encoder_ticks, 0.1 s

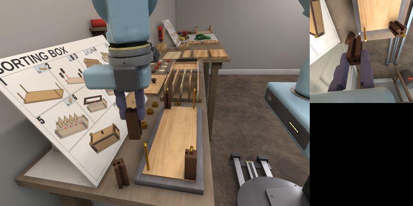R joints -16 45 28 85 -41 65 -62, 544 320 142, 0 1 -100, -100 -10 0, 21. Torso joints 528. Base. Camera 443 574 297, 23 -86 -46, -97 -22 -7
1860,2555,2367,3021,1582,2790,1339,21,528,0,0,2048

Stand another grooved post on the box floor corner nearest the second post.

1841,2539,2357,3054,1598,2763,1421,0,528,0,0,2048
